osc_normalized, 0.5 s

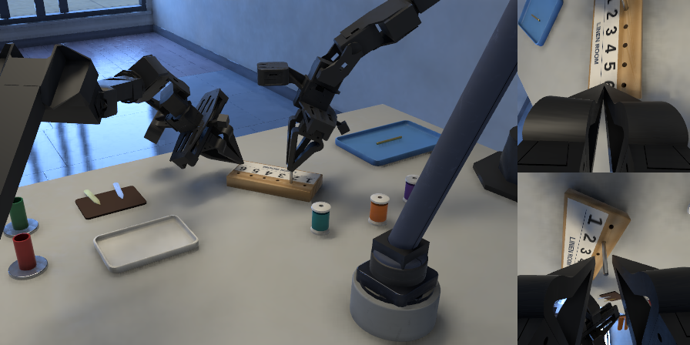R 302 -106 59, 24 34 -91, -79 61 2, 20. L 403 -71 35, -24 -61 -76, -41 77 -49, 0. Camera -310 451 445, 70 -56 -44, -63 -78 -1

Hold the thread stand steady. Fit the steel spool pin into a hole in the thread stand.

[0.007, 0.004, -0.013, 0.007, -0.001, 0.010, 0.74, 0.001, -0.001, -0.029, 0.002, 0.006, 0.007, 1.00]
